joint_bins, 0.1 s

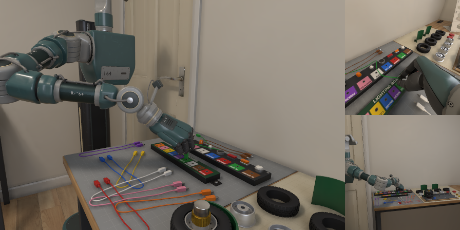R joints 65 45 -82 101 66 -34 53, 558 4 57, -13 54 -83, 96 29 3, 0, tips 16 38 125, 17 51 126, 6 43 70, -9 40 62, -21 39 57. Torso joints 639. Base. Camera 980 -445 293, -72 66 -21, 67 74 3

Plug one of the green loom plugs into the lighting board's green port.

127 128 128 128 128 129 127 0 128 128 128 128 128 128 128 128 127 128 128 127 128 127 127 128 128 128 128
